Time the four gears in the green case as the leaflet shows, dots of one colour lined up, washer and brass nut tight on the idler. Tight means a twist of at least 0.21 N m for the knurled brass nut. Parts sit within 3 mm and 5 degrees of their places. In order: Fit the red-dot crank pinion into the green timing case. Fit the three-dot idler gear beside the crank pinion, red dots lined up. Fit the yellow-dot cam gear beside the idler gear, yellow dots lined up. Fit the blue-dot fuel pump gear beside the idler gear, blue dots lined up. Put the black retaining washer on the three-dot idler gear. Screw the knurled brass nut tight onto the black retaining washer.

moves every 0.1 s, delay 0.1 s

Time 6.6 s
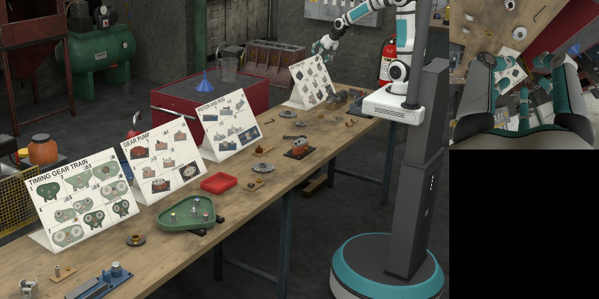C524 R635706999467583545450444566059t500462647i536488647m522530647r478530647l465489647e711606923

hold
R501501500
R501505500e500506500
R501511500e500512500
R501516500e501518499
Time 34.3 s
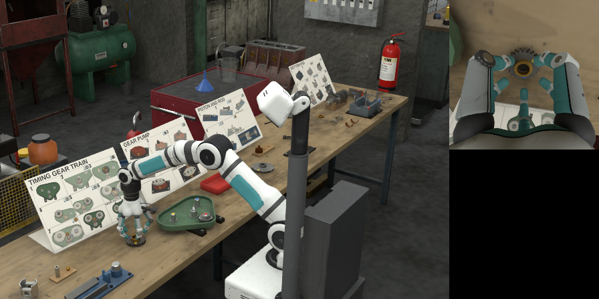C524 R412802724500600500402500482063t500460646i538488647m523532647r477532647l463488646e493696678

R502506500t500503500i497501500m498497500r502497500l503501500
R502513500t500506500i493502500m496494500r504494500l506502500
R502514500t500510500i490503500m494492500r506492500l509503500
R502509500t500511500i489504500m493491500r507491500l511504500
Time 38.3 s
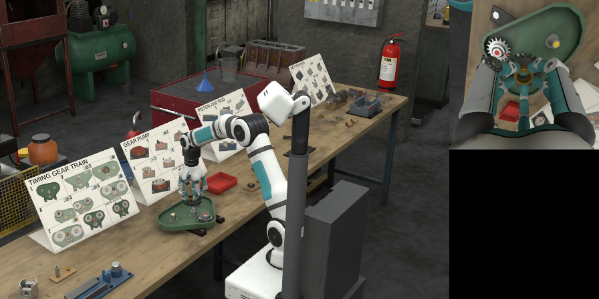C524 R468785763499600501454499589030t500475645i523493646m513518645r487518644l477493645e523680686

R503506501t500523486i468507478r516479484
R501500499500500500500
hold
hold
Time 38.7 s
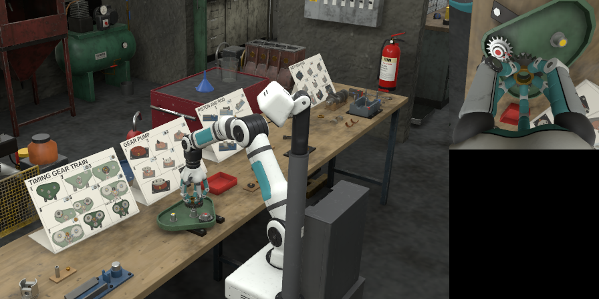C524 R469788764500600500455500589030t500475645i523493645m513518645r487518644l477493645e522681688

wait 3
R501499499
hold
hold
Rr517480485l529506481
hold
R500500500
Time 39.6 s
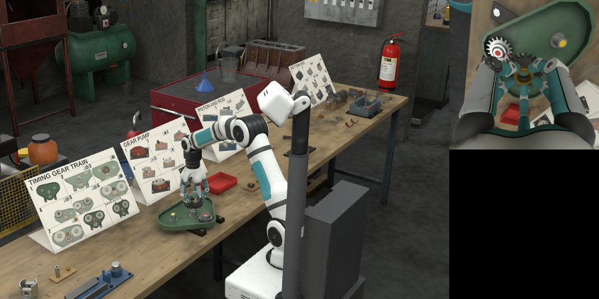C524 R469788764500600500455500589031t500475645i523493645m513518645r487518645l477493645e522681688

R500506500
R500510500
R501511499
R501509499
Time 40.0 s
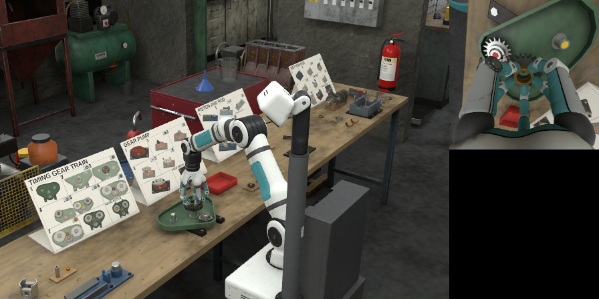C524 R468792764500600500455500589031t500475645i523493645m513518645r487518645l477493645e521682689

R501509499
R501510500
R501511500
R501510500
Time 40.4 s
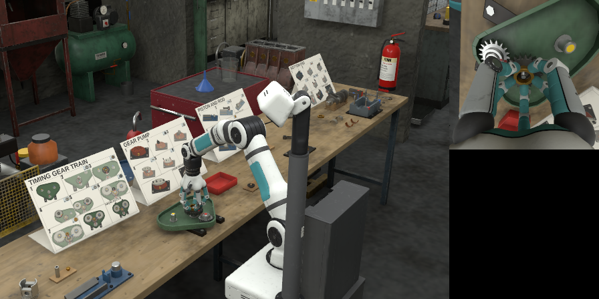C524 R468797764500600500455500589031t500475645i523493645m513518645r487518645l477493645e520684691

R501509499
R501506499
hold
hold
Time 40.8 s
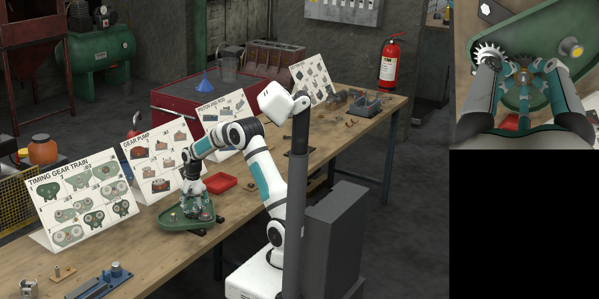C524 R469801764500600500455500589031t500475645i523493645m513518645r487518645l477493645e519685692

R501500500t500518490i474506484m488481487r512485490l523504487
Rt500506497i490502496m496493496r504495497l508501496
Rt500499500i500500501m500500501r500500501l500500501
Ri501500500m500501500r500501500l499500500
Rr500501500
Rt500500499i500500499m500500499r500501499l500500499
Rt500498499i502499499m502502499r499502499l498499499
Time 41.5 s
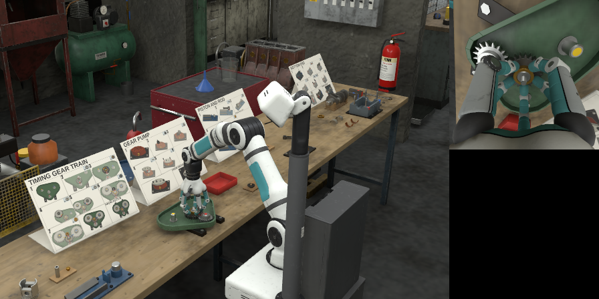C524 R469801764500600500455500589035t500473646i525492646m514520646r485520645l475492645e519685693

Rt500494500i506498500m505506500r496506500l495498500
Rt500493501i508497501m506508501r496506501l493497501
R501500499t500493501i508497501m506508501l495498501
R501498499t500494501i507497501m505507501r498503501l496499501
R501490499t500497501i504499501m503503501r498502501l497499501
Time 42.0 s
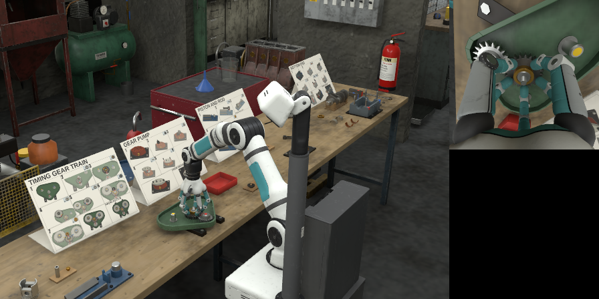C524 R469801764500600500455500589048t500467646i531490646m519526646r482525645l470490646e519685693

R502480500t500502500i497501500m498497500r501498500l502501500
R511471504502502502500t500509497i487504496m492489496r507491496l511504496
R523468509505504503500t500501500i500500501m500500501r499501500l500500501
R534474513509505505500t500500501i499500500m499500500r500501500l501500500
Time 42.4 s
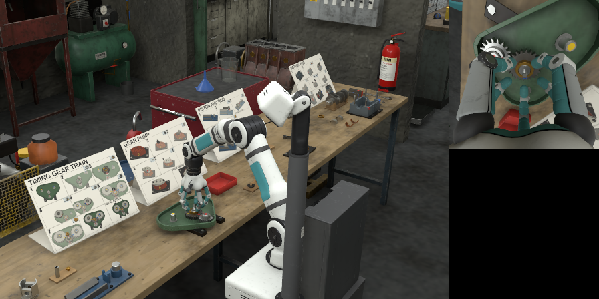C524 R470794765499600501456499590047t500467646i531490646m519526646r483524646l471491646e522682690

R541482516513506507500i505499502m503504502r496506502l494498502
R544488517515506508500
R544490518515506507500r498502501
R544492518515507506500
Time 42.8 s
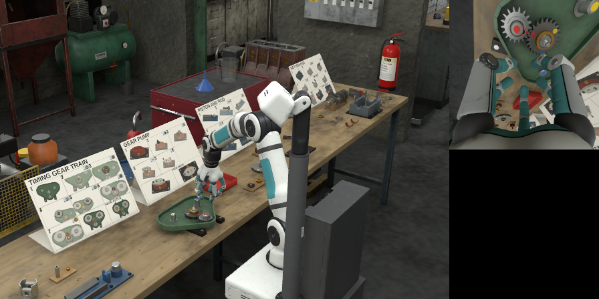C524 R486785771490598519464479591049t500466647i531490646m519526646r481526646l470490646e534673681

R544493517516507506500
R544494517516506505500
R543494517516506504500
R539494515513506502500
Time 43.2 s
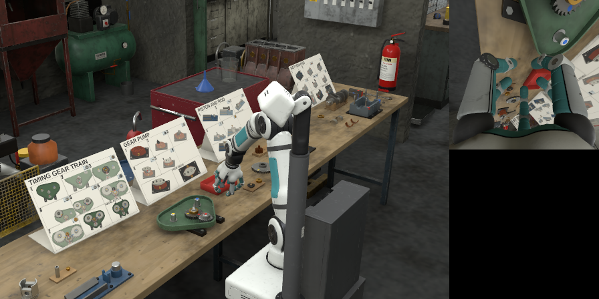C524 R505782780485590542476456586050t500467647i532490646m520527646r480527646l469490646e543669674

R533494513509505500500
R524496510505503499500
R516497507502502499500
R509498503501501499500
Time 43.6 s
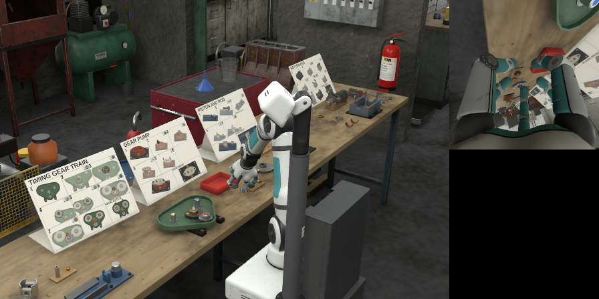C524 R519780786487583555482444581050t500467647i532490646m520527646r480527646l469490646e546668672

hold
hold
hold
B501498500
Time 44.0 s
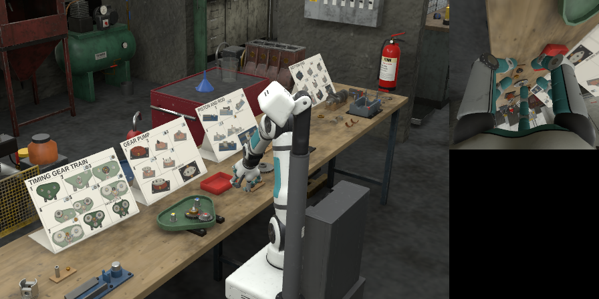C524 R521780787488582555482443580050t500467647i532490646m520527646r480527646l469490646e547668672

B502491500
B505482500
B508472500
B510463500
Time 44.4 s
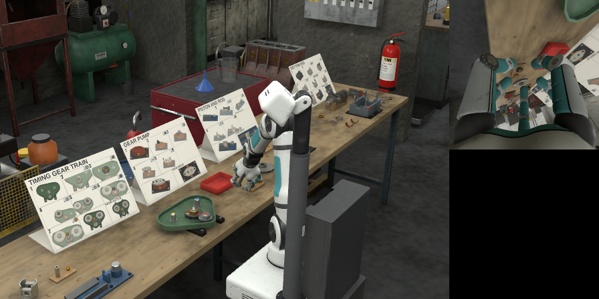C524 R522779790488582556482443580050t500467647i532490646m520527646r480527646l469490646e548668676

B512454500
B514448500
R501500501 B516442500
B517438500
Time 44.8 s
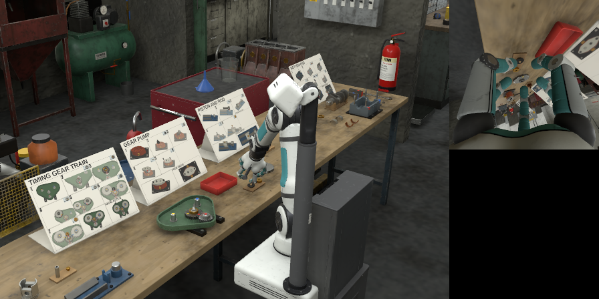C524 R530780808488582556482443580050t500467647i532490646m520527646r480527646l469490646e556668694

B518435500
B518434500
B518434500
B517435500
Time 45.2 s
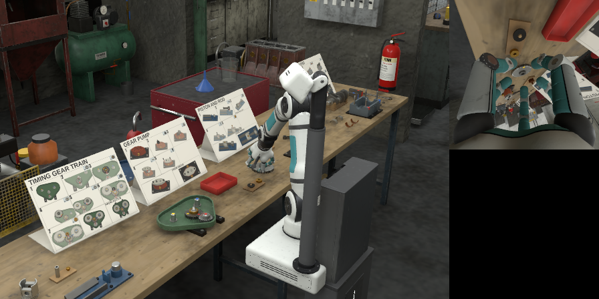C524 R539780831488582556482443580050t500467647i532490646m520527646r480527646l469490646e566668720

B517438500
B516443500
B514449500
B512456500
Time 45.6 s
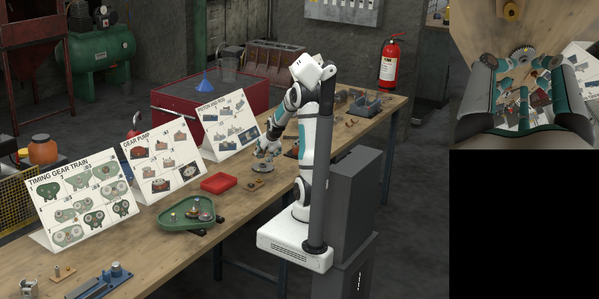C524 R551780861488582555482443580050t500467647i532490646m520527646r480527646l469490646e577668746

B509464500
B507472500
B505482500
B503492500
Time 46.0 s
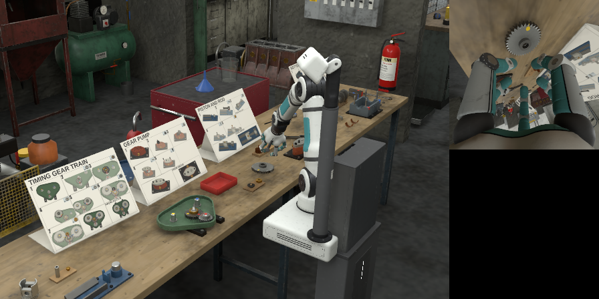C524 R557780876488582555482443580050t500467647i532490646m520527646r480527646l469490646e583668761

hold
hold
hold
hold
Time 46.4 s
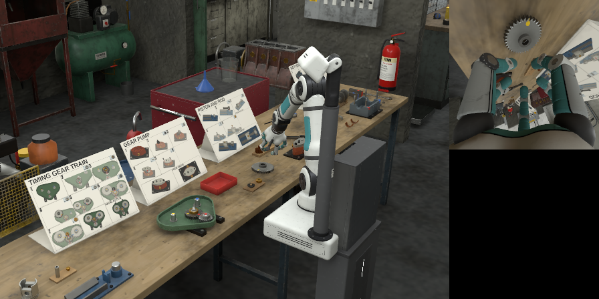C524 R557780878488582556482443580050t500467647i532490646m520527646r480527646l469490646e584668763

hold
hold
hold
R497505503497500499500t500497500i503499500m502503500r498502500l497499500
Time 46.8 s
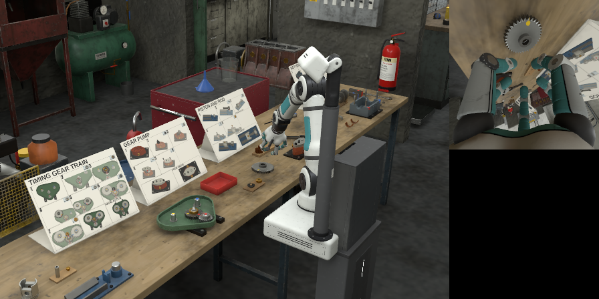C524 R558780878488582555482443580050t500467647i532490646m520527646r480527646l469490646e584668763

R494511508493499499500t500494500i506498500m504505500r496505500l494498500
R493515510489499498500
R494514510486499497500
R493513510484499496500i502499500m501502500
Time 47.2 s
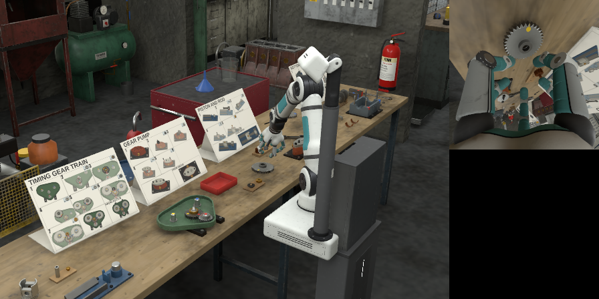C524 R555785881490589545480454586061t500461647i536489646m523531646r477531646l464488646e582670770

R493513510484499496500
R493513509484499496500
R494513509484499496500
R494514509484499496500
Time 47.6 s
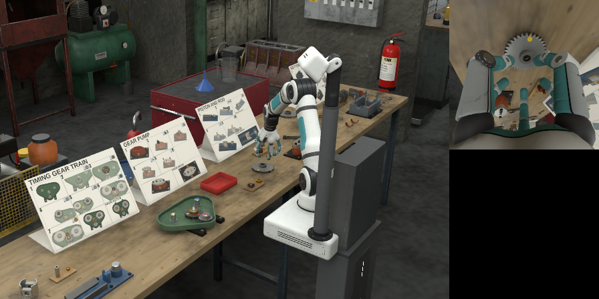C524 R552791885495597522477477595063t500461647i538488646m523532646r477532646l463488646e578678784

R494514508485499496500
R494515507489499497500
R495516506492499498500
R497515502
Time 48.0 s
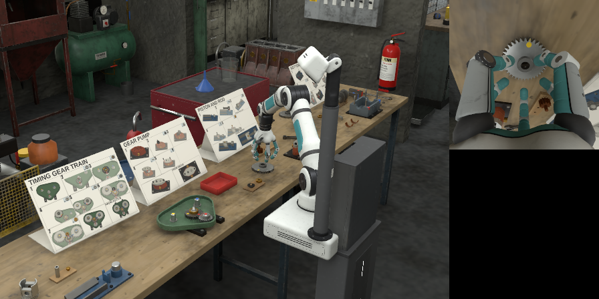C524 R550798888500600502475498597063t500461647i538488646m523532646r477532646l463488646e574690797

R499512500
R501506499
hold
hold
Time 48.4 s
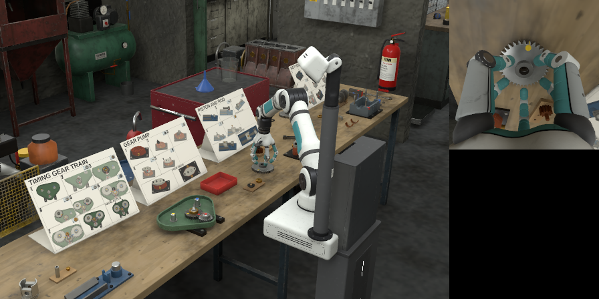C524 R549803889500600500474500597063t500461647i538488646m523532646r477532646l463488646e573694801

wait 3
R500498498
hold
R500499499
hold
hold
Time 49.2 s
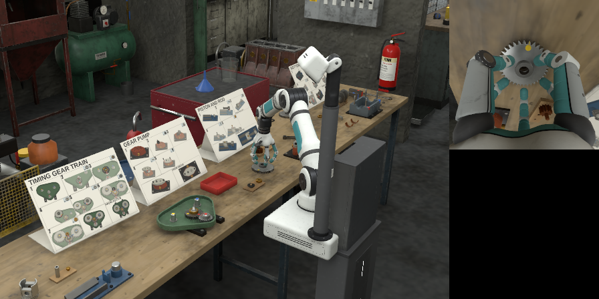C524 R549802889500600500474500597063t500461647i538488646m523532646r477532646l463488646e573694800

R500506499t500502500i499500500m499499500r501499500l501500500
R500513499t500505500i495501500m497496500r503496500l504501500
R500513499t500509500i492502500m495493500r505493500l508503500
R501508499t500511500i490503500m494491500r506491500l510503500
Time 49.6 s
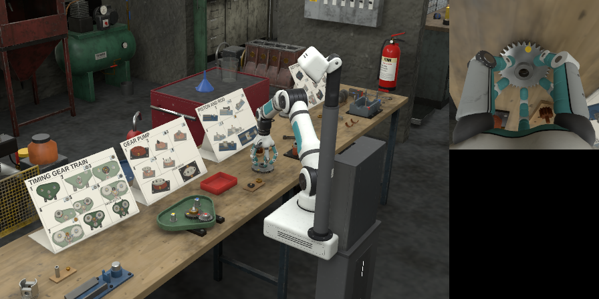C524 R549805889500600500474500597060t500462647i537488646m523531646r477531646l463488646e572695801

R501504499t500511500i489504500m493491500r507491500l511504500
Rt500511500i489504500m493490500r507490500l511504500
Rt500506500i489504500m493491500r507491500l511504500
Rt500508495i490503494m494492494r506492494l510503494
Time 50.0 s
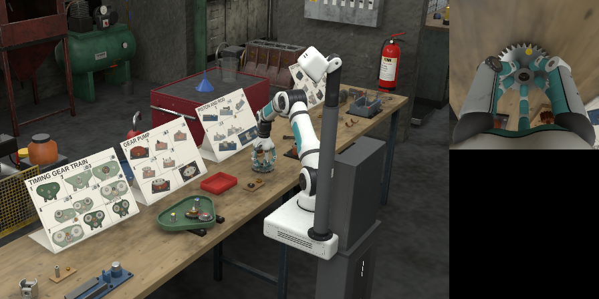C524 R549808888500600500474500597037t500474647i526492647m516521647r484521647l475492647e572696802

Rt500517489i478507485m487482485r513483486l521506486
R500499500t500525484i469510476m482475477r518475477l530509477
R500486499t500524486i470510479m482476480r518477480
R499472498502499501500m483476481r517477481l528508481
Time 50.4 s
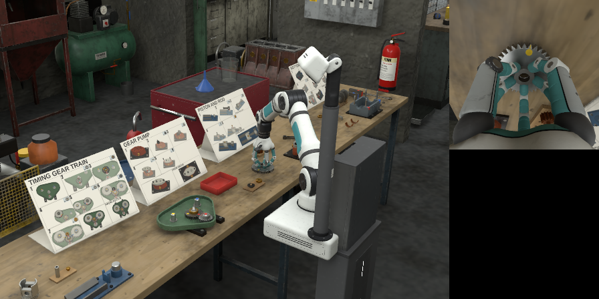C524 R549808888500600500474500597031t500476646i523492645m514519645r486518645l478493645e572696802

R495459493508496502500i471509480
R491452486513494503500
R486457480515491504500
R484469478514489503500
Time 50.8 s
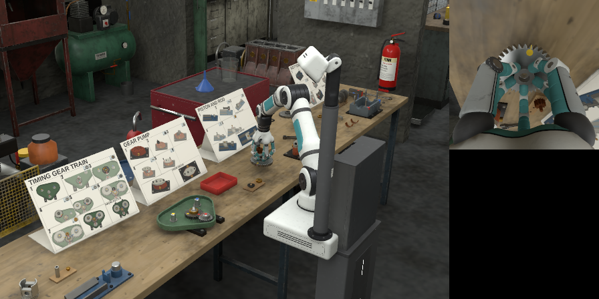C524 R547795886497600510469490595031t500476646i523493645m513519645r486518645l478493645e574686792

R482480476513488503500
R481483476514487503500
R481485475514487502500
R481488474514487502500
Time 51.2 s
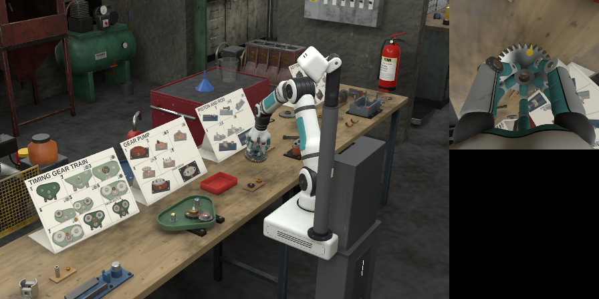C524 R539786877489595529454469584031t500476646i523493645m513519645r486518645l478493645e575674776

R481490473514487503500
R480490472513487503500i470508480m484475481r518478482
R477489470511486501500
R474489468509484499500
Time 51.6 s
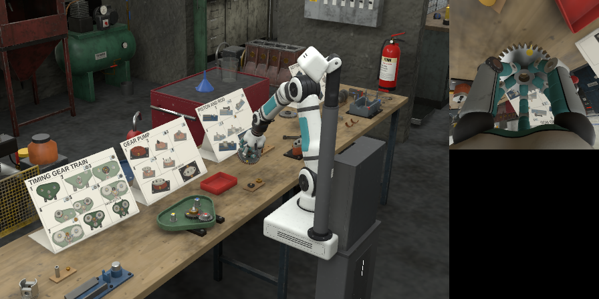C524 R530782867479587545441452565031t500476646i523493645m514519645r486518645l478493645e577668763

R472489466506483497500
R471488464504482496500
R470488463503481496500
R470488463503481496500
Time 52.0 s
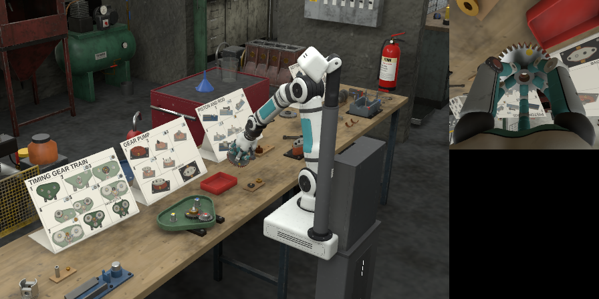C524 R517779853471583547425450543031t500476646i523492645m514519645r487518645l478493645e579666754

R471489463503482496500
R473490462503482496500
R475491460503482496500r517478482l528507481
R476492459503481497500
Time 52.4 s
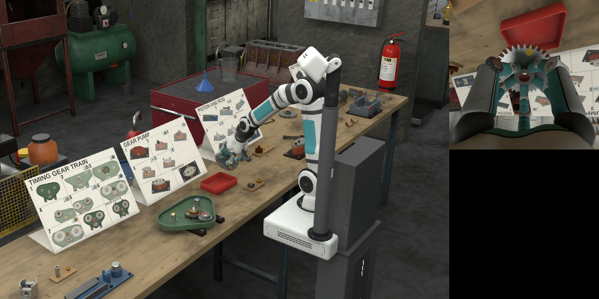C524 R504776837465583542413454519031t500476646i523492645m514519645r487518645l478493645e580664747

R477493458504481497500
R479494458504482497500
R480495457504482497500
R482496456503481498500
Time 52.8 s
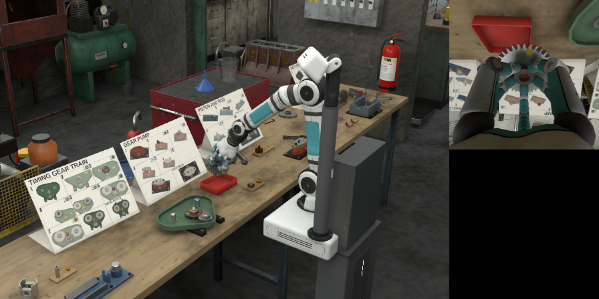C524 R493774819459583537409459492031t500476646i523492645m514519645r487518645l478493645e583663742

R482496456503481498500
R483497456504481498500
R482496456504481498500
R483497456504481498500
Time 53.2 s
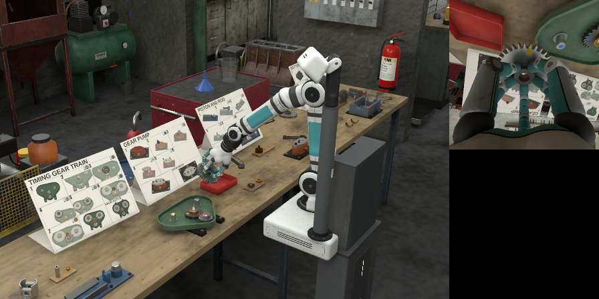C524 R485774803454584530413463468031t500476646i523492645m514519645r487518645l478493645e585663738

R483497457504482498500
R483497457503482499500
R482496455503482499500i470509479l528506481
R482496454503482499500
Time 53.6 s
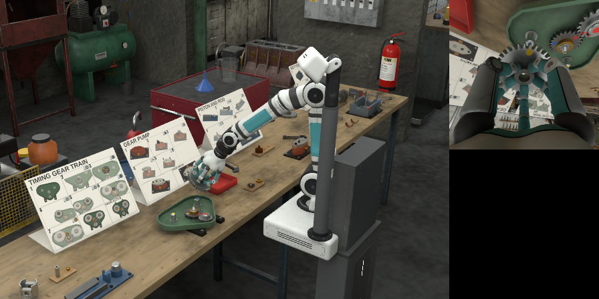C524 R476774781449584521425470441031t500476646i523492645m514519645r487518645l478493645e585663737

R483496457501486500500
R486496462499490501500
R489496471498495501500
R493496481498498501500
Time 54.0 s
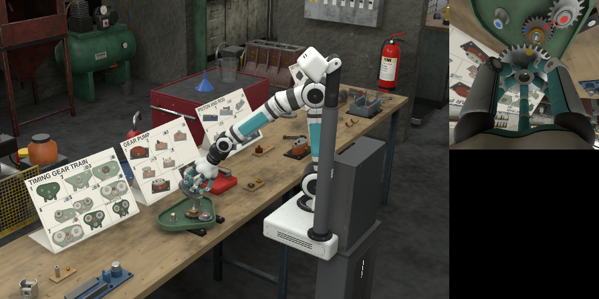C524 R468774763447584512439472426031t500476646i523492645m514519645r487518645l478492645e583663737

R497496491
R501496497
R502496500
hold
